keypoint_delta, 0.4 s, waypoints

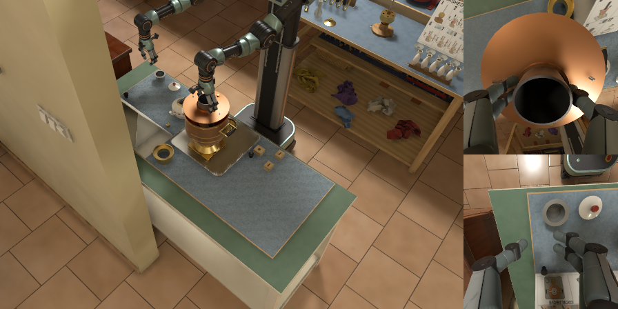R -395 1515 1784, 0 100 0, 77 0 -64, 40, tips 0 -29 145, 12 28 146, -12 27 146. L -64 1339 1296, 0 100 -1, -57 1 82, 76, tips 0 50 145, 12 -42 147, -12 -43 147. Base. Camera 1664, 3 80 61, 100 -4 0

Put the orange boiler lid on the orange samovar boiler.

R500500500t500500500i500500500m500500500 L500510500508500487491500512t500472496i500524496m500523496 B500500500
